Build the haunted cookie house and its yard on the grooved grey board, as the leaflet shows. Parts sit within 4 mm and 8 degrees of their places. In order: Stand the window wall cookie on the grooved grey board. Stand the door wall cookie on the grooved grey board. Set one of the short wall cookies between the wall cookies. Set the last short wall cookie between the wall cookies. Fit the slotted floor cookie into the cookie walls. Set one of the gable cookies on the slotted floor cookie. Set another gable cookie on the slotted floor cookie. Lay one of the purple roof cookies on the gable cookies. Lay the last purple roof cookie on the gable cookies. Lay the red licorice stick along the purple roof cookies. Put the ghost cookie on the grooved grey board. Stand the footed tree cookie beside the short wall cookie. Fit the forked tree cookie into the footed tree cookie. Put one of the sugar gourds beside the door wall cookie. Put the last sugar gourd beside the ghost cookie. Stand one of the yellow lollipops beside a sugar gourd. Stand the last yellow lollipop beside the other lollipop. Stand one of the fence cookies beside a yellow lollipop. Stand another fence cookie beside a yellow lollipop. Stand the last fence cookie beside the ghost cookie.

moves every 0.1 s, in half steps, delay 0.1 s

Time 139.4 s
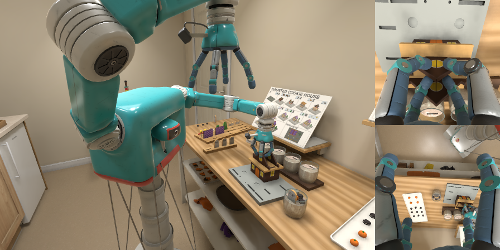C519 R516513368500600500535500594126t500427623i572500623m500572623r428500623e461488329 L579612458497600502412497546027t500521623i521500623m500480623r479500623e554563524

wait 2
L499480499t500505500i505500500m500495500r495500500
L499460501
L495442512501498499500
L491436529504494502500t500501500e502456523
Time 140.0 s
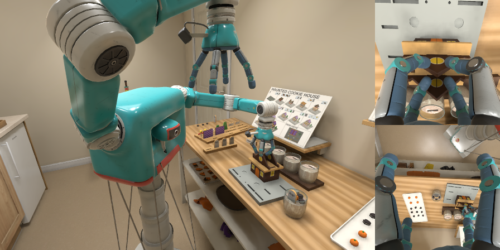C519 R516513367500600500535500594126t500427623i572500623m500572623r428500623e461488329 L579607458497600502411497546035t500525623i524500623m500476623r476500623e554560525

L487456563508488503500e493456546
L481486592512482505500e482470567
L477504609515478508500e473474578
L477506609517476507500e469468576
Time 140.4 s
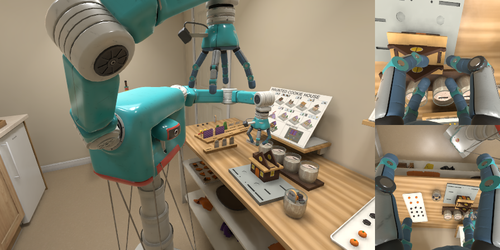C519 R516513368500600500535500594126t500427623i572500623m500572623r428500623e461488329 L575600473494599508407491537037t500525623i525500623m500475623r475500623e551552538

L479506608515476505500e466468570
L477506609515478505500e459480571
L477506609517478504500e458480564
L479506608518478502500
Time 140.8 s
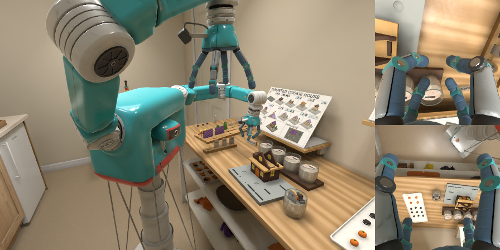C519 R516513368500600500534500594126t500427623i572500623m500572623r428500623e461488329 L571602497488598518403485519037t500525623i525500623m500475623r475500623e543546553

L477508606518478502500
L479506608518478502500
L479506608518478502500
L477506606517478501500
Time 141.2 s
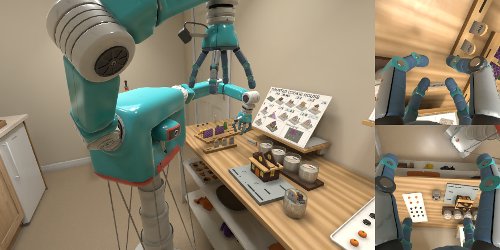C519 R515513368500600500534500594126t500427623i572500623m500572623r428500623e461488329 L566604520482594529402482500037t500525623i525500623m500475623r475500623e532541564

L477506606518480500500
L479506608518480500500
L479506608518480500500
L479508608520480498500
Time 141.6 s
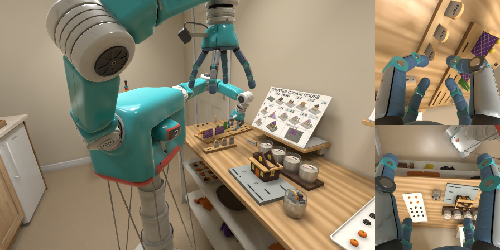C519 R515513368500600500534500594126t500427623i572500623m500572623r428500623e461488329 L561605544477590538403483482037t500525623i525500623m500475623r475500623e522535572

L480508607520480498500
L479506608520480498500
L479506608521482497500
L477506609521482497500
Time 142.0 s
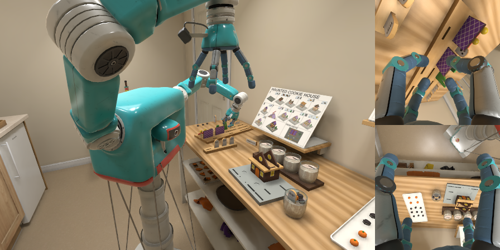C519 R515513368500600500534500594126t500427623i572500623m500572623r428500623e461488329 L557607567472584547407488466037t500525623i525500623m500475623r475500623e514530575

L479508608520482495500
L479514605520482495500
L482536588517484495500
L486556569513488496500
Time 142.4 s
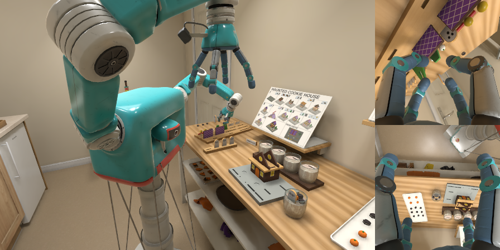C519 R515513368500600500534500594126t500427623i572500623m500572623r428500623e461488329 L552610590467577555412497452037t500525623i525500623m500475623r474500623e511529576

L492556539509494498500
L496544514
L499522501
hold
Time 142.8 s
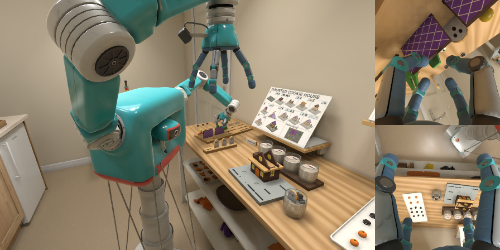C519 R515513368500600500535500594126t500427623i572500623m500572623r428500623e461488329 L550621597466574558414500449037t500525623i525500623m500475623r474500623e514535576

hold
Lt500510500i501500500m500492500r492500500
Lt500519501m500487502r487500502
Lt500519501m500487502r487500502
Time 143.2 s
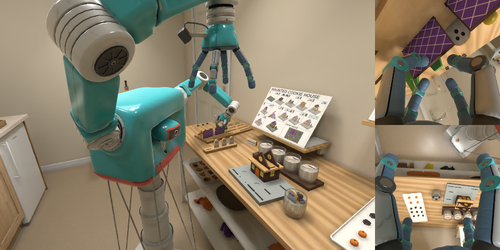C519 R515513368500600500535500594126t500427623i572500623m500572623r428500623e461488329 L550621597466574558414500449052t500534624i526500623m500469624r469500624e514535576

Lt500519499m500487501r487500501
Lt500513499m500489500r487500501
Lm500490499r487500500
Lm500490499r487500499
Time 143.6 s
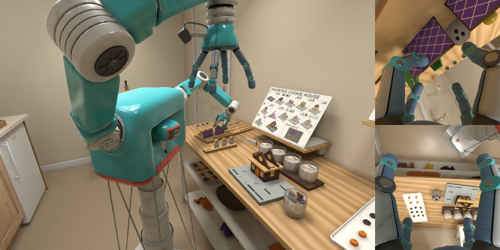C519 R515513368500600500534500594126t500427623i572500623m500572623r428500623e461488329 L550621597466574558414500449085t500553623i526500623m500455625r453500625e514535576

Lm500490499r486500499
Lm500493499r487500498
Lr487500497
Lr487500496
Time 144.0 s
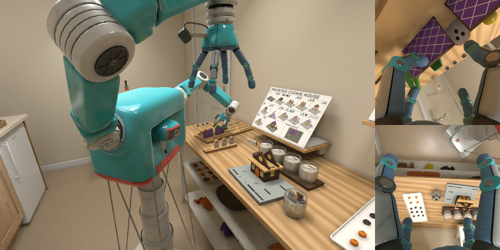C519 R515513368500600500534500594126t500427623i572500623m500572623r428500623e461488329 L550621597466574558414500449094t500554623i526500623m500446624r438500624e514535576

Lr487500496
Lr487500495
Lr487500495
Lr487500494
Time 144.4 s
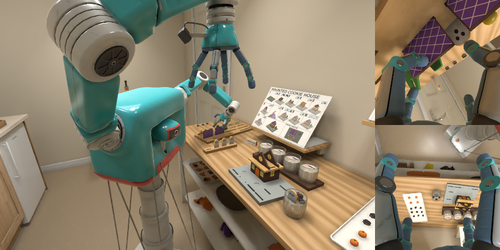C519 R515513368500600500534500594126t500427623i572500623m500572623r428500623e461488329 L550621597466574558414500449095t500554623i526500623m500446623r422500618e514535576

Lr489500494
Lr490500494
Lr500500501
Lr494500497
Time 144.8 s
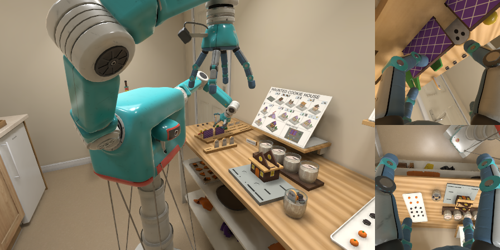C519 R515513368500600500535500594126t500427623i572500623m500572623r428500623e461488329 L550621597466574558414500449095t500554623i526500623m500446623r411500613e514535576

Lr494500496
Lr492500494
Lr494500495
hold
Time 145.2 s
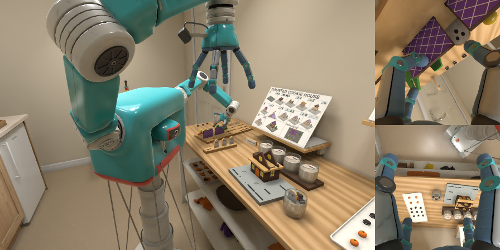C519 R515513368500600500534500594126t500427623i572500623m500572623r428500623e461488329 L550621597466574558414500449095t500554623i526500623m500446623r404500608e514535576

hold
hold
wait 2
L499514501500500503500
L499530501
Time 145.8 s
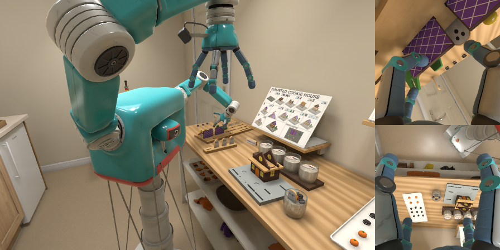C519 R515513368500600500534500594126t500427623i572500623m500572623r428500623e461488329 L550622597466574557414500449095t500554623i526500623m500445623r402500607e514536576

L499540501500500503500
L500538500
L500532500
L499526499
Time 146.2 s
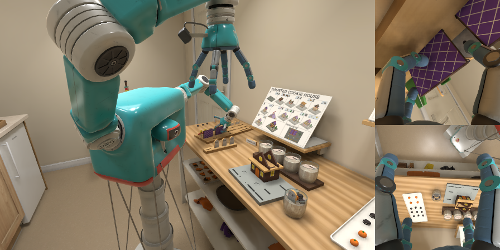C519 R515513368500600500534500594126t500427623i572500623m500572623r428500623e461488329 L550631597464574558414499449095t500554623i526500623m500446623r402500607e517542576

L499516499
hold
hold
L499496501
hold
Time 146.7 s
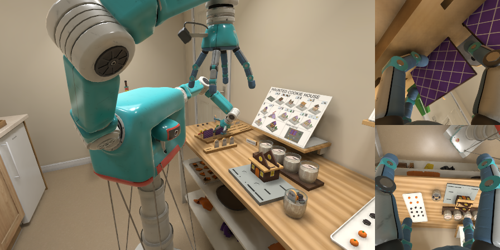C519 R515513368500600500535500594126t500427623i572500623m500572623r428500623e461488329 L550633597465574557414499449095t500554623i526500623m500446623r402500607e517543576

hold
Lt500495500m500506500
hold
Lt500495500m500506500
Lt500496500m500506500
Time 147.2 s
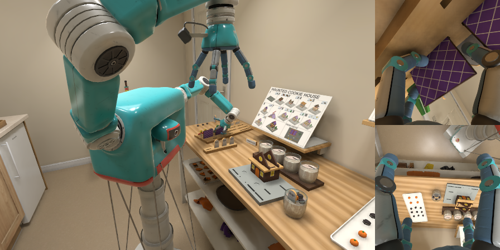C519 R515513368500600500534500594126t500427623i572500623m500572623r428500623e461488329 L550633597465574557414499449085t500550623i526500623m500451623r402500607e517543576

Lm500506500
Lt500497499m500506500
Lm500506500
Lt500496500
Lt500494500
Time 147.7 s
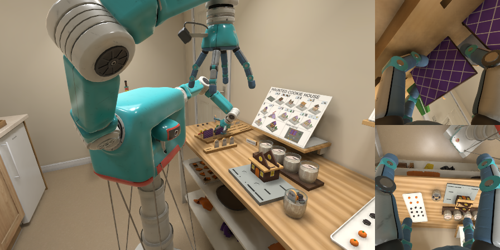C519 R515513368500600500534500594126t500427623i572500623m500572623r428500623e461488329 L550633597465574557414499449082t500549623i526500623m500452624r402500607e517543576

Lt500492500m500506500
Lt500492500
hold
hold
L499488501
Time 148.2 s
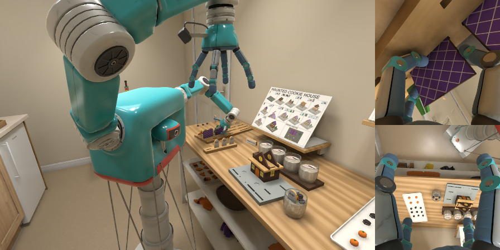C519 R515513368500600500534500594126t500427623i572500623m500572623r428500623e461488329 L550633597465574557414499449082t500546623i526500623m500451624r402500607e517543576

L499476501
L500468500
L499464499
L499448499
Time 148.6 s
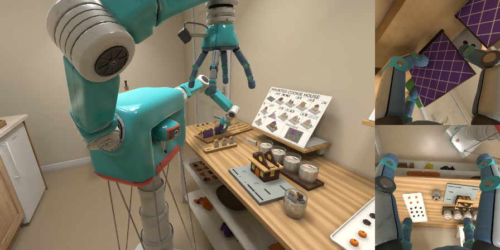C519 R515513368500600500535500594126t500427623i572500623m500572623r428500623e461488329 L550627597465574557414499449082t500546623i526500623m500451624r402500607e516539576

L500426500
L500402497502496496500
L501392489503490492500
L503424476507480483500
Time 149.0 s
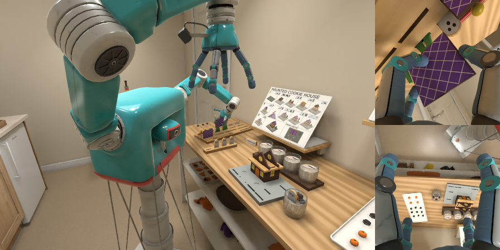C519 R515513368500600500534500594126t500427623i572500623m500572623r428500623e461488329 L551609596465574557416502446082t500546623i526500623m500451624r402500607e510528577

L506466468508470476500
L509492462509466474500
L509498462510466472500
L508498461510466472500
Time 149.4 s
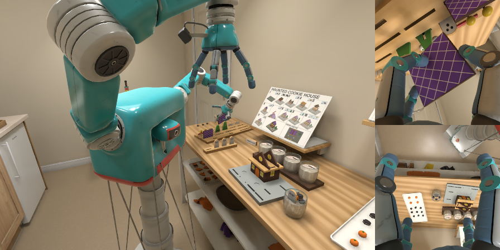C519 R516513368500600500534500594126t500427623i572500623m500572623r428500623e461488329 L553605588467577555433521429082t500546623i526500623m500451624r402500607e510527576

L508496461509466474500
L508498461509466474500
L509498462509464474500
L509496462507464475500
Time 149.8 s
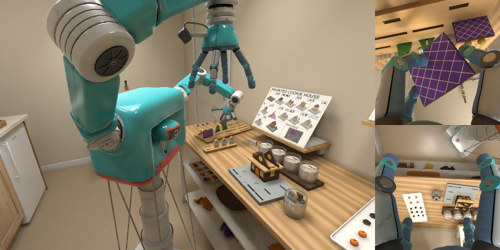C519 R515513368500600500534500594126t500427623i572500623m500572623r428500623e461488329 L555605580469580552459537417082t500546623i526500623m500451624r402500607e512528576

L506496462507464475500
L506498462510464475500
L508498461508464476500
L509496462507464475500
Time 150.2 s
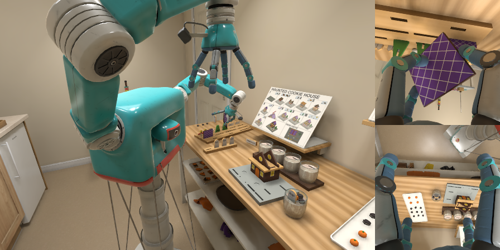C519 R515513368500600500534500594126t500427623i572500623m500572623r428500623e461488329 L557605571470582549489548413082t500546623i526500623m500451624r402500607e514530575

L509496462507462475500
L508496461507462475500
L508496461507462478500
L506498462507462478500
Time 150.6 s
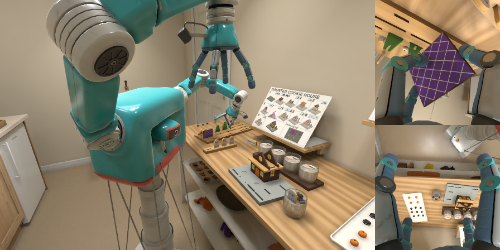C519 R515513368500600500535500594126t500427623i572500623m500572623r428500623e461488329 L559604563472585545522552417082t500546623i526500623m500451624r402500607e516532574

L508498464507462478500
L509496462507462478500e513502494
L508496461507462478500
L508496461506462476500
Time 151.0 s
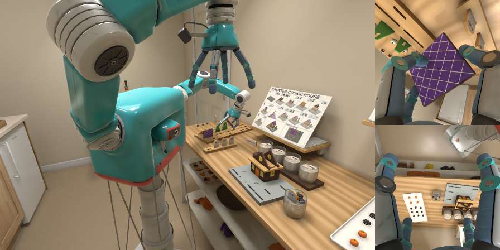C519 R515513368500600500534500594126t500427623i572500623m500572623r428500623e461488329 L561604555474587543553550431082t500546623i526500623m500451624r402500607e520534573

L508498461504462478500
L509496459505460479500
L508496458504460480500
L511498450503460479500
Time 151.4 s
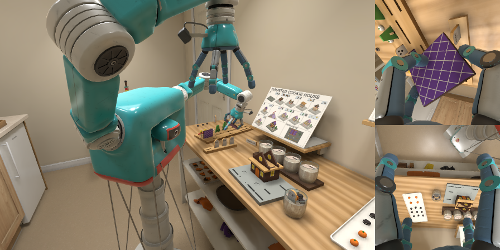C519 R515513368500600500534500594126t500427623i572500623m500572623r428500623e461488329 L563604546476589539577542452082t500546623i526500623m500451624r402500607e523536571

L513496443503460479500
L515496433500460479500
L517496423498460480500
L520496412495462480500
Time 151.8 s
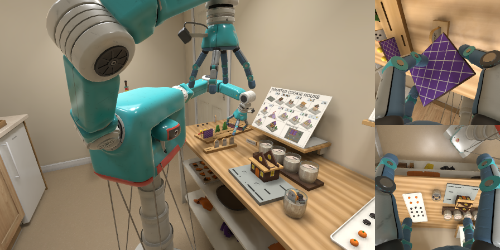C519 R515513368500600500535500594126t500427623i572500623m500572623r428500623e461488329 L567604531480592533593528478082t500546623i526500623m500451624r402500607e530541567

L522496399494462478500
L525494387491462478500
L528494378488464481500
L528496375487468482500
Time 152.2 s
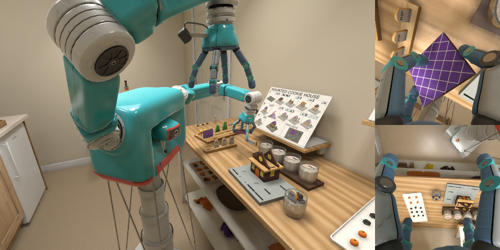C519 R515513368500600500535500594126t500427623i572500623m500572623r428500623e461488329 L572604507487596523599513503082t500546623i526500623m500451624r402500607e541548556

L530496374487472485500
L530494374487474485500
L528496375485478486500
L525504387485482489500
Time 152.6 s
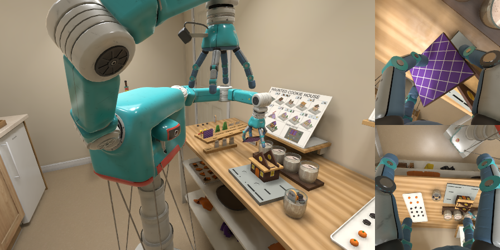C519 R516513367500600500535500594126t500427623i572500623m500572623r428500623e461488329 L579603480494599512598503521082t500546623i526500623m500451624r402500607e551553539

L522512402486486491500
L512524438491492492500
L504528475
L500520497
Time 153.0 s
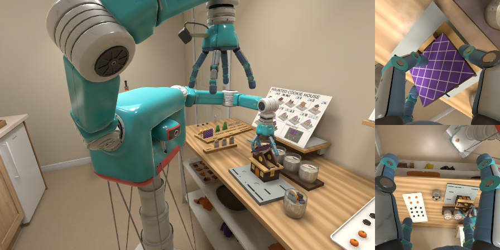C519 R516513367500600500535500594126t500427623i572500623m500572623r428500623e461488329 L583608465498600505596500528082t500546623i526500623m500451624r402500607e554558529

hold
hold
hold
hold
hold
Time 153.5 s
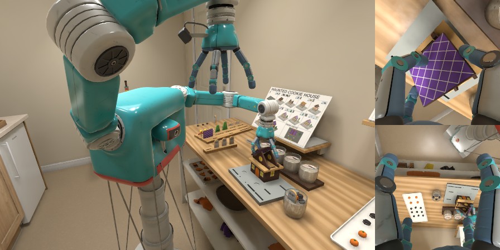C519 R516513368500600500534500594126t500427623i572500623m500572623r428500623e461488329 L583610465499600505596500527082t500546623i526500623m500451624r402500607e554558529

L497496503
hold
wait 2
L499498499503500500500
L500500497506500500500
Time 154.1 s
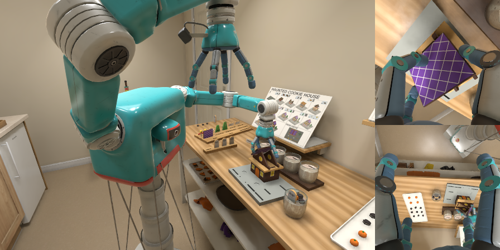C519 R516513368500600500534500594126t500427623i572500623m500572623r428500623e461488329 L583610465499600505596500527082t500546623i526500623m500451624r402500607e554558528

L501502499506498500500
L500502500504498502500
L500498500
hold
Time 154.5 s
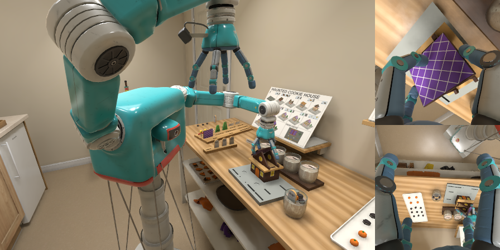C519 R516513368500600500534500594126t500427623i572500623m500572623r428500623e461488329 L583611465497600509596500528082t500546623i526500623m500451624r402500607e554558526

hold
hold
L497500500
L497504500
L499506501
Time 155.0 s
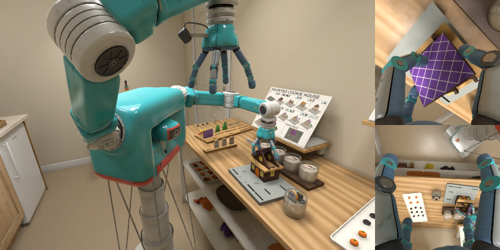C519 R516513368500600500534500594126t500427623i572500623m500572623r428500623e461488329 L583611465497600509596500528082t500546623i526500623m500451624r402500607e554558526

L500504500
hold
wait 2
L499500501
L499502501
